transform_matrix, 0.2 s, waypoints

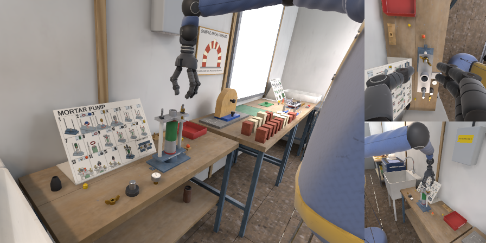R 751 -341 342, 0 0 -100, -100 0 0, 52, tips 0 -38 176, 15 36 178, -15 36 178. Base. Camera 149 401 528, 59 -74 -33, -76 -64 9
matrix: 0.000 -1.000 0.000 0.751 -1.000 0.000 0.001 -0.341 -0.001 0.000 -1.000 0.342; gripper: 0.052; thumb: 0.000 -0.038 0.176; index: 0.015 0.036 0.178; middle: -0.015 0.036 0.178
base: 0.000 0.000 0.000

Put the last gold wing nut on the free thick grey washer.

matrix: -0.017 -1.000 0.000 0.745 -1.000 0.017 0.002 -0.303 -0.002 0.000 -1.000 0.367; gripper: 0.030; thumb: 0.000 -0.026 0.176; index: 0.015 0.024 0.178; middle: -0.015 0.023 0.178
